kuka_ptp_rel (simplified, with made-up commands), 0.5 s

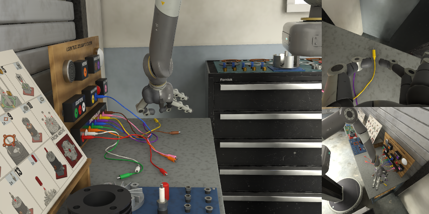R joints -21 68 -26 104 115 -21 59, 604 -195 49, 19 -63 -75, -91 -41 12, 16, tips 0 -21 158, 30 124 157, 0 19 160, -30 125 157. Torso joints 901. Base. Camera 275 1131 411, 22 -94 -24, -97 -22 -3

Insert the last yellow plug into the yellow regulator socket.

PTP_REL {A1 3.68, A2 3.78, A3 0.81, A4 -4.84, A5 0.55, A6 -0.23, A7 -1.11}
GRIP(16.4)
